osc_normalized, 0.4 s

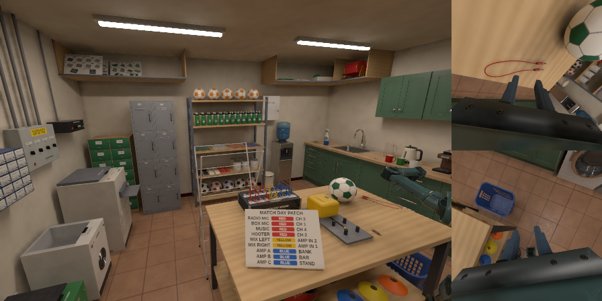R 405 -198 318, 43 6 -90, 11 -99 -1, 30. L 497 442 197, 22 49 -84, 8 85 52, 33. Base. Camera -1444 478 862, 71 67 -23, 68 -73 -1

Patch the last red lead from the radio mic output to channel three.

[0.000, 0.000, 0.000, 0.000, 0.000, 0.000, 0.45, 0.119, 0.232, -0.130, -0.033, -0.399, 0.756, 0.41, 0.000, 0.000, 0.000]
